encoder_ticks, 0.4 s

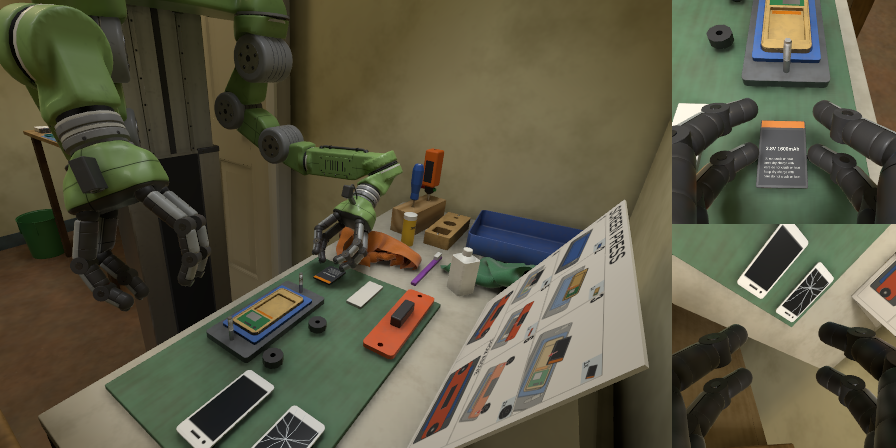R joints 23 -20 86 68 141 139 64, 526 -324 212, 47 5 -88, 59 73 35, 49, tips 18 -33 146, 18 32 147, -18 32 147, -18 -33 147. L joints 8 -37 89 42 91 -118 40, 452 53 61, 5 -78 -62, -100 -7 1, 38, tips 18 27 146, 18 -26 146, -18 -27 146, -18 27 146. Torso joints 658. Base. Camera 875 -461 430, -57 71 -40, 77 64 4
2311,1822,3022,2823,3651,3629,2771,49,18,-33,146,18,32,147,-18,32,147,-18,-33,147,2142,1631,3055,2525,3088,707,2507,38,18,27,146,18,-26,146,-18,-27,146,-18,27,146,658,0,0,2048

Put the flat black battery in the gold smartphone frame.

2311,1821,3021,2823,3652,3629,2772,50,18,-33,146,18,33,147,-18,33,147,-18,-33,147,2144,1636,3027,2527,3076,734,2473,38,18,27,146,18,-26,146,-18,-27,146,-18,27,147,658,0,0,2048
